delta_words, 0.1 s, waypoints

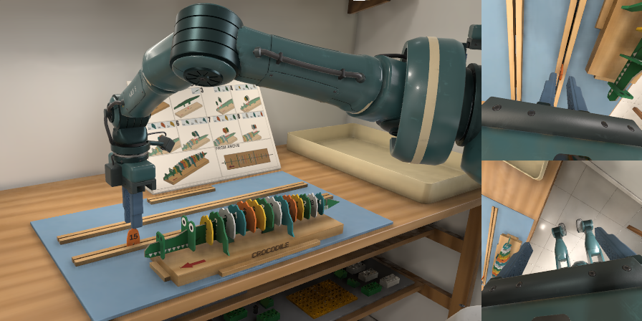R 524 139 1003, 0 100 0, 97 0 -24, 110. L -187 397 839, 1 100 0, 58 -1 -82, 19. Base. Camera 469, 1 31 95, 100 -4 0

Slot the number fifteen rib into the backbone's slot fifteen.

R right 0 L left 1 down 15 close 7 B500500500
